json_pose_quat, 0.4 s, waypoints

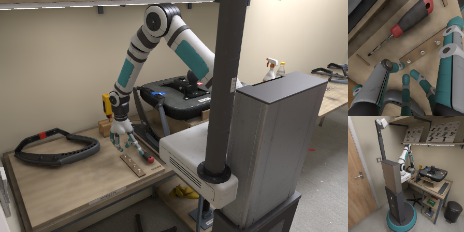R 537 170 80, -1 0 -100, 0 100 0, 20, tips 0 -18 147, 111 -36 131, 11 15 147, -10 14 146, -111 -36 131. Base. Camera -438 608 791, 71 -53 -46, -59 -81 2
{"arm": {"position": [0.537, 0.170, 0.080], "rotation": [0.003, 0.000, -1.000, 0.000], "gripper": 0.020, "thumb": [0.000, -0.018, 0.147], "index": [0.111, -0.036, 0.131], "middle": [0.011, 0.015, 0.147], "ring": [-0.010, 0.014, 0.146], "little": [-0.111, -0.036, 0.131]}, "base": [0.000, 0.000, 0.000]}

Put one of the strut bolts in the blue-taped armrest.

{"arm": {"position": [0.527, 0.169, 0.043], "rotation": [-0.001, 0.004, -1.000, -0.001], "index": [0.113, -0.037, 0.129], "ring": [-0.011, 0.015, 0.147], "little": [-0.112, -0.036, 0.130]}}
